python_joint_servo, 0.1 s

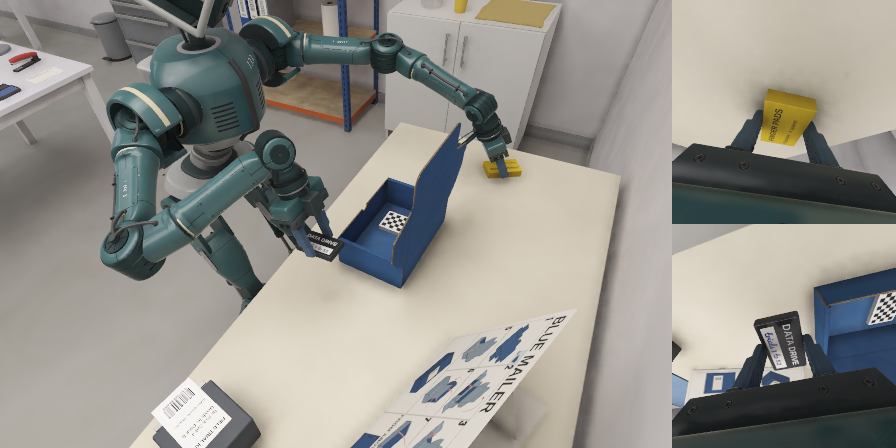R joints 74 47 -59 114 -111 102 -122, 481 -206 146, 34 -1 -94, 0 100 -1, 51. L joints 88 30 -106 45 80 -61 56, 690 367 19, 35 24 -91, -56 83 0, 53. Torso joints 362. Base. Camera 849 -643 762, -42 57 -71, 84 54 -6
right.servo_j([1.283, 0.826, -1.035, 1.995, -1.945, 1.779, -2.134])
right.gripper.move(0.051)
left.servo_j([1.535, 0.522, -1.848, 0.778, 1.392, -1.072, 0.970])
left.gripper.move(0.053)
torso.move(0.362)
base.move(0.000, 0.000, 0.000)

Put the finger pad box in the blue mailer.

right.servo_j([1.273, 0.876, -1.021, 2.006, -1.931, 1.763, -2.167])
right.gripper.move(0.042)
left.servo_j([1.576, 0.559, -1.850, 0.879, 1.372, -1.108, 1.018])
left.gripper.move(0.045)
